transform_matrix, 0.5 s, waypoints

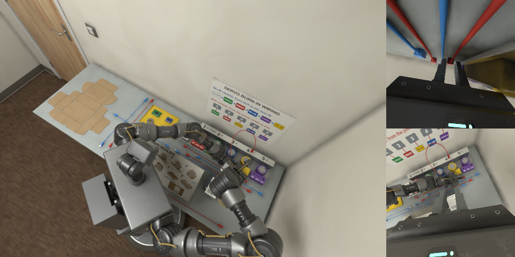R 480 -146 441, 54 19 -82, 34 -94 0, 21. L 653 -163 20, 42 -71 -57, 86 51 -1, 21. Base. Camera 96 -287 1404, 27 39 -88, 88 -47 6
right matrix: 0.770 0.344 0.537 0.480 0.284 -0.939 0.195 -0.146 0.571 0.002 -0.821 0.441; gripper: 0.021
left matrix: -0.295 0.861 0.416 0.653 0.489 0.509 -0.708 -0.163 -0.821 -0.005 -0.571 0.020; gripper: 0.021
base: 0.000 0.000 0.000

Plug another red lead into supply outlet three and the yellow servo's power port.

right matrix: 0.771 0.344 0.537 0.480 0.283 -0.939 0.195 -0.147 0.571 0.002 -0.821 0.441; gripper: 0.034
left matrix: -0.295 0.860 0.416 0.653 0.489 0.510 -0.707 -0.164 -0.821 -0.005 -0.571 0.020; gripper: 0.000
